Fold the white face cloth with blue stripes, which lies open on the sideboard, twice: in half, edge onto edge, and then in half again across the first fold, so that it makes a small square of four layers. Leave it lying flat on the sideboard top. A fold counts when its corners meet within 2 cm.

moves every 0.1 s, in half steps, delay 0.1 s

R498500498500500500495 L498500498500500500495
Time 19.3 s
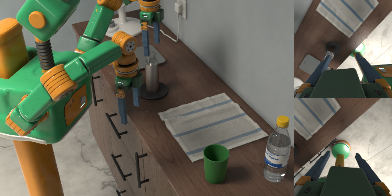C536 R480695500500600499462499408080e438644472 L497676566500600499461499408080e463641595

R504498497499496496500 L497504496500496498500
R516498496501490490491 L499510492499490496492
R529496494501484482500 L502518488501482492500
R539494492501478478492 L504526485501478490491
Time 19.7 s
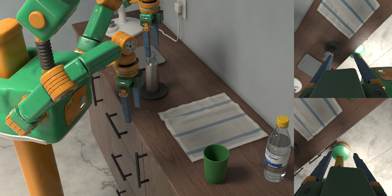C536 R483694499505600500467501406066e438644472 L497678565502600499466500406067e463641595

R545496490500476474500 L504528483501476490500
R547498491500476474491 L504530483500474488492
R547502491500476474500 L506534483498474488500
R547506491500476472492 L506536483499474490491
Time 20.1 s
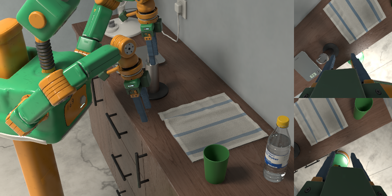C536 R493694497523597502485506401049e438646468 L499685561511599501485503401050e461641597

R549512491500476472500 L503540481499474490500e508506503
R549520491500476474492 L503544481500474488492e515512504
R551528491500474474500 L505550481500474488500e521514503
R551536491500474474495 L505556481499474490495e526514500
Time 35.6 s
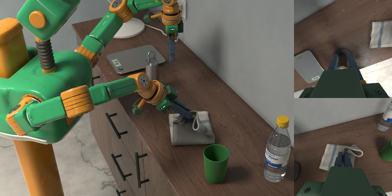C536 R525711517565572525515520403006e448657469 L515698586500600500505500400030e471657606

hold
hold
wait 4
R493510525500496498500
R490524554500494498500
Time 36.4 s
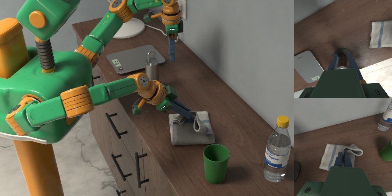C536 R525711518565572525515520403006e448658469 L515698586500600500505500400030e471657606

R488540574502494498500
R487554581501492496500
R488560568
R487558550502494498500
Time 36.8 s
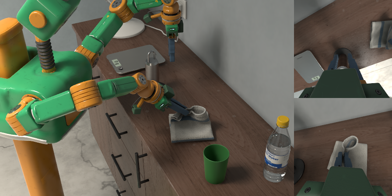C536 R523722534565571528521520404006e452660479 L515698586500600500505500400030e471657606

R490544532e516542516
R494528517502498500514e513538504
R495514509e508526501
Re504512501
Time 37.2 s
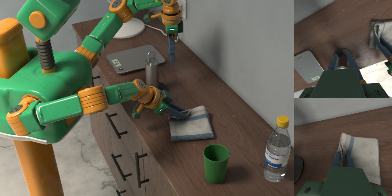C536 R522730541565570531523520405020e456668484 L515698586500600500505500400030e471657606

hold
hold
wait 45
R496500501500500500512
R495494511
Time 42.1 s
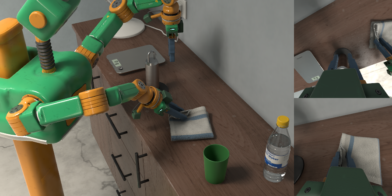C536 R522730541565570531523520405020e456669484 L515698586500600500505500400030e471657606

R497488521
R497488533
R495492537e504518526
R495494523
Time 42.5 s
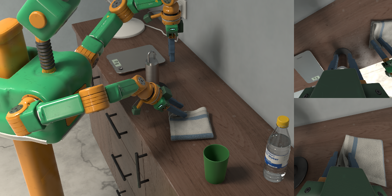C536 R522728546565570531523520405032e456669488 L515698586500600500505500400030e471657606

hold
hold
R496500499
hold
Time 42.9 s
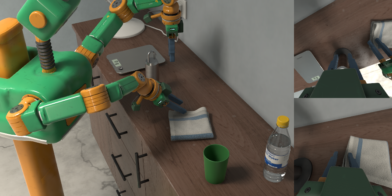C536 R522728549565570531523520405032e456671489 L515698586500600500505500400030e471657606

R502496498502498498495
R522480487507492493500
R547466475514486488488
R564468465518482485500
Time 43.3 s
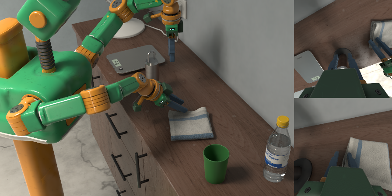C536 R524726548565568534526522406027e457671487 L515698586500600500505500400030e471657606

R569482462520480483496
R555510472516486486500
R533540489511492490500
R511546505 L496500501
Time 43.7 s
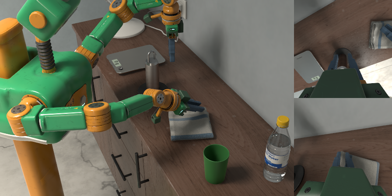C536 R538723541566555551541530414014e458681480 L515698586500600500505500400030e471657606

R497538508502500498500
R493524505
R494506501
R496484499
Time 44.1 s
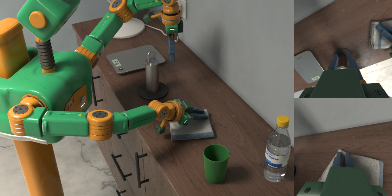C536 R540731542566552553543531415014e458689483 L514698586500600500505500400030e471657606

R493462495
R470456490492504503500
R439464484485506508500
R417482484483508510500
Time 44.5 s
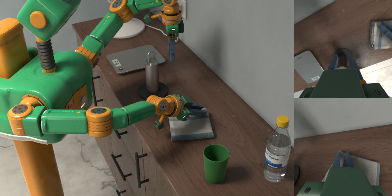C536 R538725541566554551542530414014e458681480 L515699586500600500505500400030e471657606

R407496487483508510500
R408506491483508510500
R413514498483508510500
R437530511487506508500
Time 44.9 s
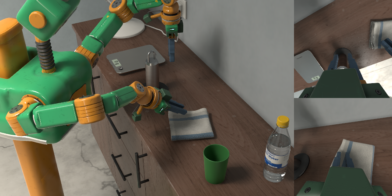C536 R519723538565565540534522408014e454667474 L514698586500600500505500400030e471657606

R465546521493504505500
R485544520497502505500
R496532515498500502500
R497516507
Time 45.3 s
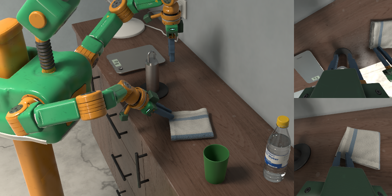C536 R511731542564570533530517406014e455668479 L515698586500600500505500400030e471657606

hold
R496506501
hold
hold
R496480503
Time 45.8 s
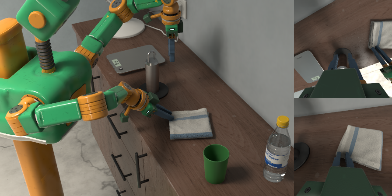C536 R511732543564570532530516406014e456670480 L514698586500600500505500400030e471657606

R496454501500500502513
R493436497
R486428490502498500514
R484432484
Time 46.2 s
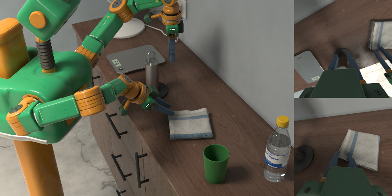C536 R511724543563570532530516406027e454664479 L515699586500600500505500400030e471657606

R483442482500500500500
R488466490
R495488497
hold
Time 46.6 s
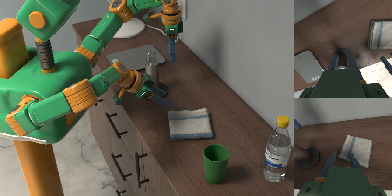C536 R508712540563570533530517406040e450657475 L514698586500600500505500400030e471657606

hold
hold
hold
hold
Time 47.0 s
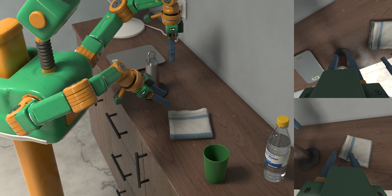C536 R508712540563570533530517406040e450657475 L515698586500600500505500400030e471657606

hold
hold
hold
hold
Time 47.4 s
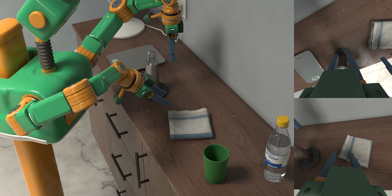C536 R508712540563570533530517406040e450657475 L515698586500600500505500400030e471657606

hold
hold
hold
hold
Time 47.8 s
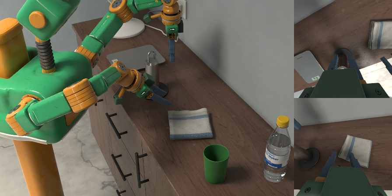C536 R508712540563570533530517406040e450657475 L515698586500600500505500400030e471657606

done
